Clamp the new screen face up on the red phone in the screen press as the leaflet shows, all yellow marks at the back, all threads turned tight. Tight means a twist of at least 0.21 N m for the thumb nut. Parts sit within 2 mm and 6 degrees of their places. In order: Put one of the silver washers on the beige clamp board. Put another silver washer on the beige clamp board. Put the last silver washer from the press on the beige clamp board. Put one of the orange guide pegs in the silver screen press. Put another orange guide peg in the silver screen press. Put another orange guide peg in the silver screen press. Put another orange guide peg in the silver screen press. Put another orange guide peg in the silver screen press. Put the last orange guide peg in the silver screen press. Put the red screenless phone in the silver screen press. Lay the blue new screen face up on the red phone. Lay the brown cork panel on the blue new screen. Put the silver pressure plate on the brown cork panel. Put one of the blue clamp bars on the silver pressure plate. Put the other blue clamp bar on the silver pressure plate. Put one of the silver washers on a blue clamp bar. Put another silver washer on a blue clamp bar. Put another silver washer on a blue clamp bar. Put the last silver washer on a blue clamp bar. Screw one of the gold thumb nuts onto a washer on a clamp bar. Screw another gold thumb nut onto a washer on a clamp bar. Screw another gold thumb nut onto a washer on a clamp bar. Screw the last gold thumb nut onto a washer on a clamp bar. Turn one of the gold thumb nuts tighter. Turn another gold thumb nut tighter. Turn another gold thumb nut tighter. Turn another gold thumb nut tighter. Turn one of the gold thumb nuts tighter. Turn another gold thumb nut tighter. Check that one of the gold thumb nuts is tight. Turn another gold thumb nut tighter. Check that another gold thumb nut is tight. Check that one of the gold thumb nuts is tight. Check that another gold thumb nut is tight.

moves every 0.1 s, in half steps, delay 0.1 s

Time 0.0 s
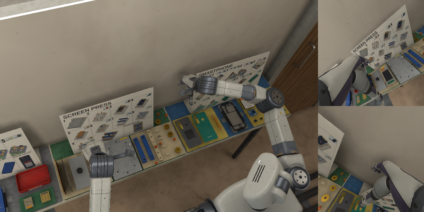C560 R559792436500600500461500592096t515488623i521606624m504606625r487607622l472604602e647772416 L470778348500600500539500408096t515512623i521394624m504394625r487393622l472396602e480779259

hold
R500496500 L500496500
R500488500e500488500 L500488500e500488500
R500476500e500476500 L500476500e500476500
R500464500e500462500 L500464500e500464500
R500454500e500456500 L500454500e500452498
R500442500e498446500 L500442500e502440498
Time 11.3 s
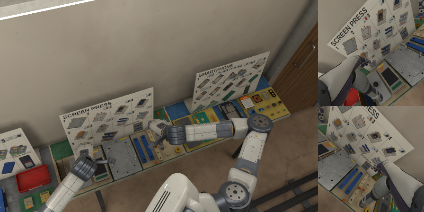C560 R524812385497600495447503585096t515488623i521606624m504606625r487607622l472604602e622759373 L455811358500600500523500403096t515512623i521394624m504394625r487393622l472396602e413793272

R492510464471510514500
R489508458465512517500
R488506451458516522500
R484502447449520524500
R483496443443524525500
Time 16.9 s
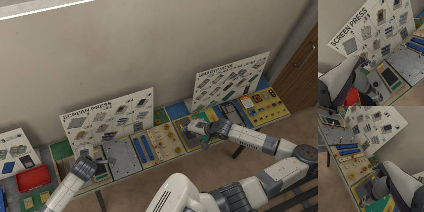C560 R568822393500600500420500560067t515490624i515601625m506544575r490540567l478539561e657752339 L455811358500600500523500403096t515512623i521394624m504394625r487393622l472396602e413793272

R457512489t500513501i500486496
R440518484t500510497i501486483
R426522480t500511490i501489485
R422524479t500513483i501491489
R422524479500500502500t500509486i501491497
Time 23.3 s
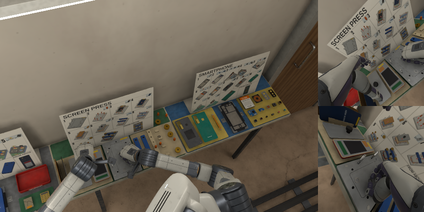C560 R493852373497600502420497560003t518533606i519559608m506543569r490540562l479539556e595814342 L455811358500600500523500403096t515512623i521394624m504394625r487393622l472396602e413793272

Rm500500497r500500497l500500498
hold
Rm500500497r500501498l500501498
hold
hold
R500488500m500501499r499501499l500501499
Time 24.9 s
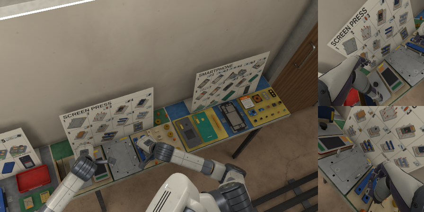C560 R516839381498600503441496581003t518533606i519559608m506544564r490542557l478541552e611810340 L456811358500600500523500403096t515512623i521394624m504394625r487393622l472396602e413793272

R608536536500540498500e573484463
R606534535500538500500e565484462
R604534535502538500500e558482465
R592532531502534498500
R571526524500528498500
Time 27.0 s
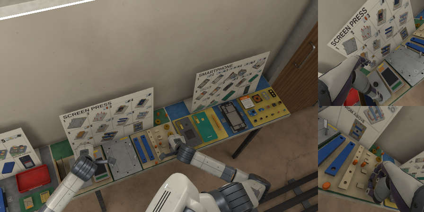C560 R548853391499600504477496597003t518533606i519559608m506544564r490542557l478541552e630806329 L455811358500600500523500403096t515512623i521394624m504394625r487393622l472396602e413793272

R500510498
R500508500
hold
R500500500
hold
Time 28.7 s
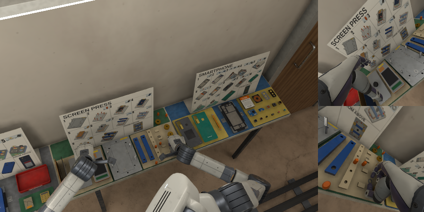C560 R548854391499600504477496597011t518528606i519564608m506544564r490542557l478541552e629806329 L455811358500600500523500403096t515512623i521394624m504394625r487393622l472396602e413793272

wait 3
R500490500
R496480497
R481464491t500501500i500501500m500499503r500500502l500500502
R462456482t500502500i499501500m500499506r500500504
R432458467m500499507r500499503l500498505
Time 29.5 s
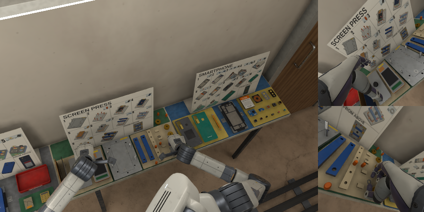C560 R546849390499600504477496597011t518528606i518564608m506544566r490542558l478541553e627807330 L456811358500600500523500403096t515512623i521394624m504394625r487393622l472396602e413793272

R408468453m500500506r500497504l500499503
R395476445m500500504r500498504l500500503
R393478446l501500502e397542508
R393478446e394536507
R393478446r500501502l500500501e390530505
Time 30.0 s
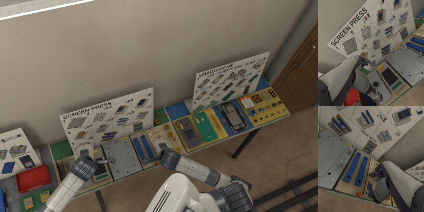C560 R524842378499600504477496597010t518529606i518565608m506543573r490539564l478540558e605817331 L455811358500600500523500403096t515512623i521394624m504394625r487393622l472396602e413793272

R395476445498502500500m500500501l500500501e389524498
R395478445e387518496
R395484445e392512491
R399498447l501499501e401508486
R429524464
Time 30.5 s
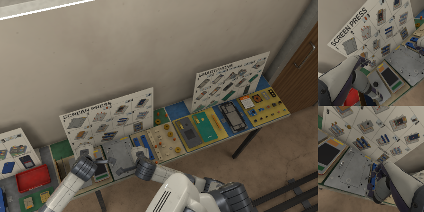C560 R499837365500600503478497597010t518529606i518565608m506543574r490540566l478540559e579821329 L455811358500600500523500403096t515512623i521394624m504394625r487393622l472396602e413793272

R463550480
R489552494
R498538498
R500522500
R500512500
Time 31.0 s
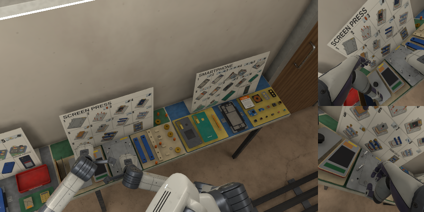C560 R491846361500600503478497597010t518529606i518565608m506543574r490540566l479539560e577822326 L456811358500600500523500403096t515512623i521394624m504394625r487393622l472396602e413793272

hold
hold
hold
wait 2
R500502500
R500506500
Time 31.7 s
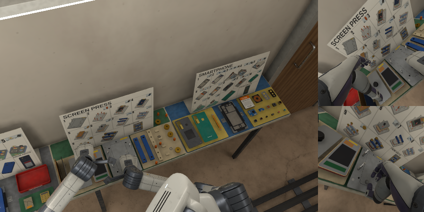C560 R491847361500600503478497597010t518529606i518565608m506543574r490540566l479539560e577822326 L455811358500600500523500403096t515512623i521394624m504394625r487393622l472396602e413793272

R500510500
R498512500
R498512498
R498512498502498502500
R500510500
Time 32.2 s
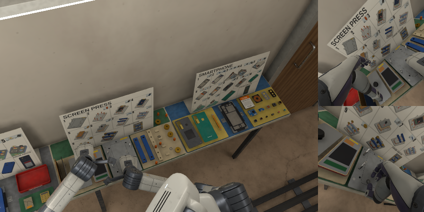C560 R491850361500600503478497597010t518529606i518565608m506543574r490540566l479539560e578823325 L455811358500600500523500403096t515512623i521394624m504394625r487393622l472396602e413793272

R502510500500500500500
R500508500
R500510500
R498510500
R500510500
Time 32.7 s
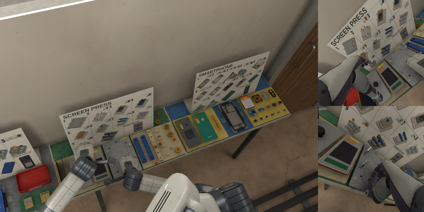C560 R491852361499600503477496597010t518529606i518565608m506543574r490540566l479539560e578823325 L455811358500600500523500403096t515512623i521394624m504394625r487393622l472396602e413793272

R500508500
R500500500
hold
hold
hold
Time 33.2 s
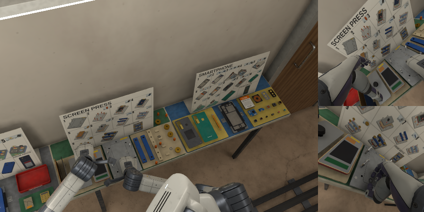C560 R491852361499600503477497597009t518529606i518564608m506543574r490540566l479539560e578823324 L455811358500600500523500403096t515512623i521394624m504394625r487393622l472396602e413793272

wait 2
Rt500504500i501495500
Rt500505500
R500502500i501495500
Ri500495500
R500504500i500497500
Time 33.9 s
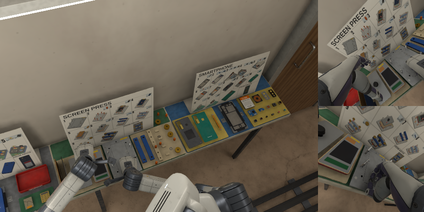C560 R491852361499600504477496597003t518534606i519560608m506543574r490540566l479539560e578823324 L455811358500600500523500403096t515512623i521394624m504394625r487393622l472396602e413793272

Rt500499499i500498499m500500499l500500499
Rt500501498i500497498m500500497r500500497l500500497
hold
Rt500504499i500496499m500500497r500500497l501500497
Rt500503499i501496499m500500497r500500497l501501497
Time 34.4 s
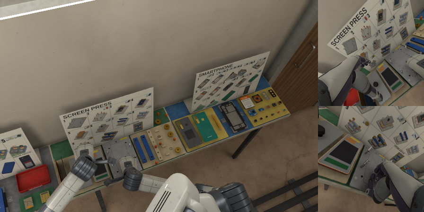C560 R491852361499600504477496597003t518533606i518559608m506543571r490540563l479539557e578823324 L455811358500600500523500403096t515512623i521394624m504394625r487393622l472396602e413793272

hold
Rm500500497r500500497l500500498
R502496500m500500497l500501498
R502482498
R500460500t500503498m500501498r500501498
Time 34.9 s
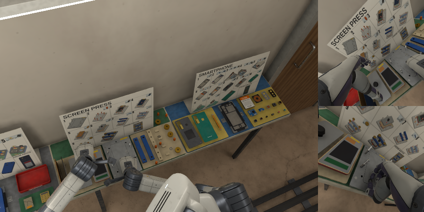C560 R491852361499600503477497597003t518533606i519559608m506543567r490540559l479540553e578823325 L455811358500600500523500403096t515512623i521394624m504394625r487393622l472396602e413793272

R498438500
R510424504
R530422513
R559442526m500500499r499502499l500501499e536492526
R583482536e576494520
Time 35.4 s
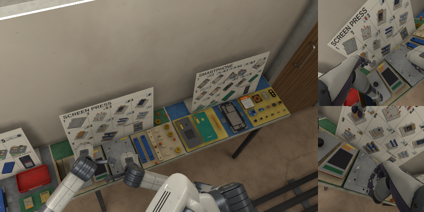C560 R494836362499600504477496597003t518533606i519559608m506544565r490541558l479541553e578822328 L455811358500600500523500403096t515512623i521394624m504394625r487393622l472396602e413793272

R599516540e602494508
R605532541e614490498
R602532543e614482494
R602534543e615474492
R602534543e611468491
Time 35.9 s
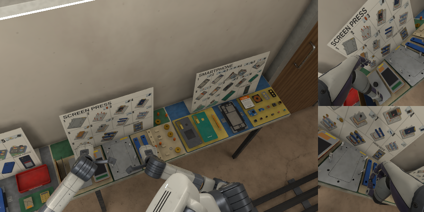C560 R518840372499600503477497597003t518533606i519559608m506544564r490542557l478542552e604818329 L456811358500600500523500403096t515512623i521394624m504394625r487393622l472396602e413793272

R604534543e611462491
R597530540e599458492
R582526533
R559522524
R534518514
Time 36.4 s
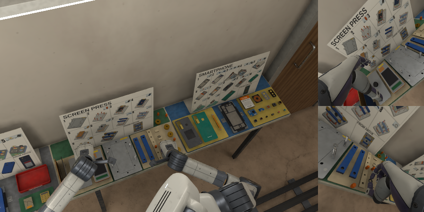C560 R540847382499600503477497597003t518533606i519559608m506544564r490542557l478542552e625809327 L456811358500600500523500403096t515512623i521394624m504394625r487393622l472396602e413793272

R517516507
R506512503
R500508500
hold
hold
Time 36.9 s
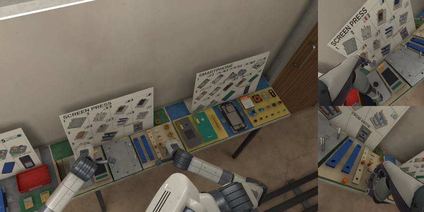C560 R543850383499600503477497597003t518533606i519559608m506544564r490542557l478542552e627809326 L455811358500600500523500403096t515512623i521394624m504394625r487393622l472396602e413793272

Rt500503499i501495497
R500500500
hold
hold
hold
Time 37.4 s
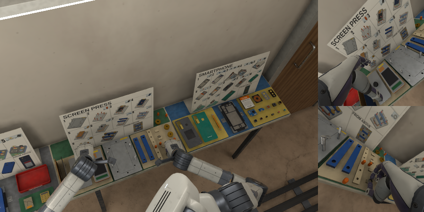C560 R543851383499600503477496597003t518533607i519558608m506544564r490542557l478542552e627809326 L455811358500600500523500403096t515512623i521394624m504394625r487393622l472396602e413793272

hold
R500502500
R500504500
R500508500
R500508500
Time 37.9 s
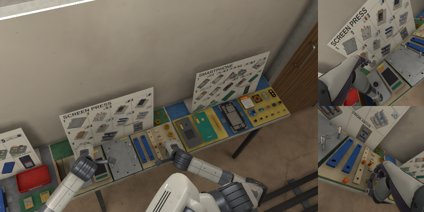C560 R543851383499600503477496597003t518533607i519558608m506544564r490542557l478542552e627809326 L455811358500600500523500403096t515512623i521394624m504394625r487393622l472396602e413793272

R500508500
R500506500
hold
hold
Rt500502499i500498499
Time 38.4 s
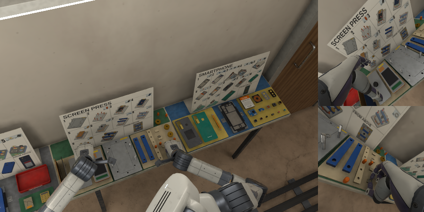C560 R543852383499600504477496597003t518533607i519558608m506544564r490542557l478542552e627809326 L455811358500600500523500403096t515512623i521394624m504394625r487393622l472396602e413793272

Rt500501500i500499500
Rt500498500i500502500
Rt500495500i500504500
Rt500495501i500505500
Rt500498500i499504500m500499504r500500502l500499502
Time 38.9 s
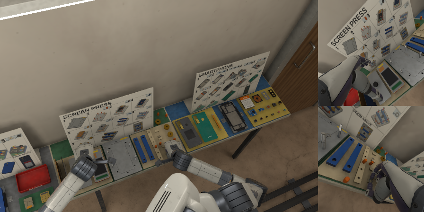C560 R543853383499600503477497597009t518529607i519562608m506544564r490542557l478542552e627809326 L455811358500600500523500403096t515512623i521394624m504394625r487393622l472396602e413793272

Rm500500506r500500504l501497503
Rm500500506r500500504l501498504
Rm500500505r500500504l500500502
Rm500500504r500498504l500500502
Rr500498504l500500502
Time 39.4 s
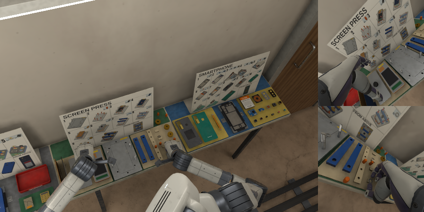C560 R543852383499600503477497597010t518529607i518564608m507543573r490542563l478540556e627809325 L455811358500600500523500403096t515512623i521394624m504394625r487393622l472396602e413793272

hold
Rl500500502
hold
R502492500
R500482500500498500500l501500501
R488474502500488500500
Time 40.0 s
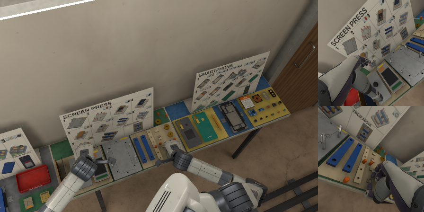C560 R543851383499600504477496597010t518529607i518564608m507544574r490540566l478539559e627809326 L455811358500600500523500403096t515512623i521394624m504394625r487393622l472396602e413793272

R473472502500476500500
R451476502500456500500
R435484504500438500500
R422490504500428500500
R420490505500426500500
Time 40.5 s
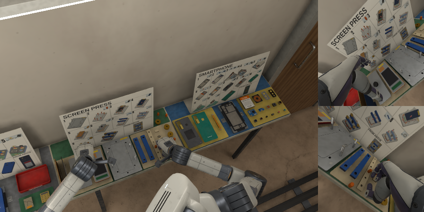C560 R531846383499600503442496582010t518529607i518564608m507544574r490540566l479539559e626805336 L455811358500600500523500403096t515512623i521394624m504394625r487393622l472396602e413793272

R420490503500424502500
R420490505500424502500
R420490505498424502500
R418488505498424502500
R418488505500426502500
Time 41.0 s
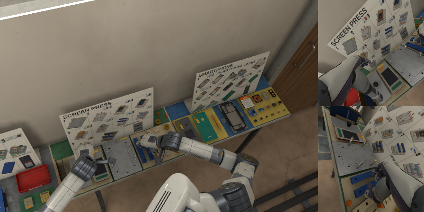C560 R512844384497600501406497533010t518529607i518564608m507544574r490540566l479539559e616799353 L456811358500600500523500403096t515512623i521394624m504394625r487393622l472396602e413793272

R418490503500426502500
R420492503500424500500
R428494505500428500500
R443506503500446502500
R461520502500466502500
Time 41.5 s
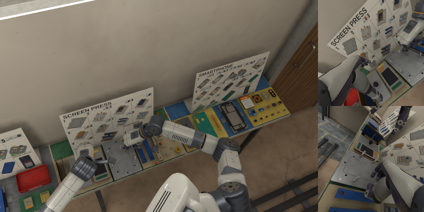C560 R494842385497600499403497476010t518529607i518564608m507544574r490540566l479539559e595794366 L455811358500600500523500403096t515512623i521394624m504394625r487393622l472396602e413793272

R482526499
R494522501
R500516500500500500500
R500510500
R500506500
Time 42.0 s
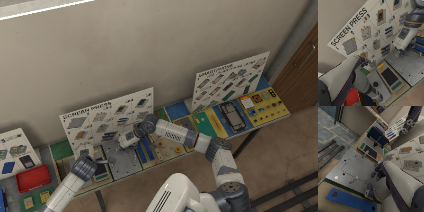C560 R492847385497600499405496469010t518529607i518564608m507544574r490540566l479539559e591796365 L456811358500600500523500403096t515512623i521394624m504394625r487393622l472396602e413793272

R500502500
hold
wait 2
R500502500
R500506500
R500512500
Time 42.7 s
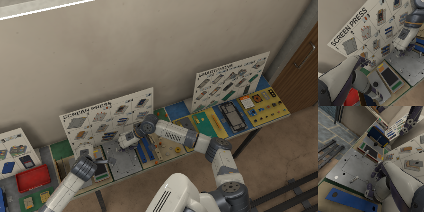C560 R492848385497600499405496469010t518529607i518564608m507544574r490540566l479539559e591796365 L455811358500600500523500403096t515512623i521394624m504394625r487393622l472396602e413793272

R502514498
R502512498
R502510500
R500510500
R500510500
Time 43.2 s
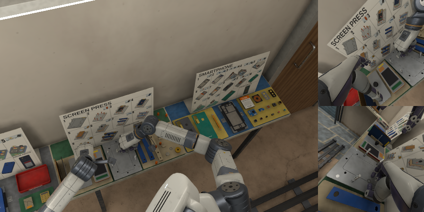C560 R492850385497600499405496469010t518529607i518564608m507544574r490540566l479539559e591797364 L455811358500600500523500403096t515512623i521394624m504394625r487393622l472396602e413793272

R500510500
R500508500
R500508500
R500508500
R500506500
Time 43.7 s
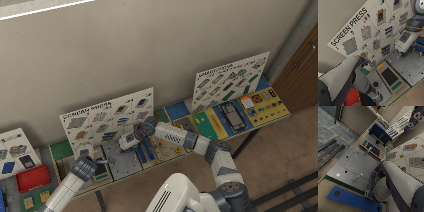C560 R492852385496600499405496469010t518529606i518564608m507544574r490540566l479539559e590797364 L455811358500600500523500403096t515512623i521394624m504394625r487393622l472396602e413793272

R500500500
hold
Ri499501500
hold
hold
hold
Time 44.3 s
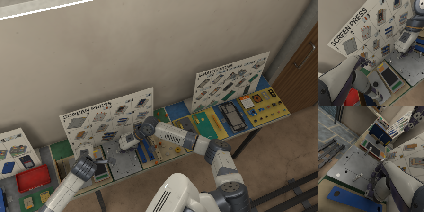C560 R492852385497600499405496469010t518529606i517565608m507544574r490540566l479539559e590797364 L455811358500600500523500403096t515512623i521394624m504394625r487393622l472396602e413793272

Rt500505500i501495500
hold
R500502500i501495500
R500504500i501495500
Ri500497500
Rt500499499i500498499
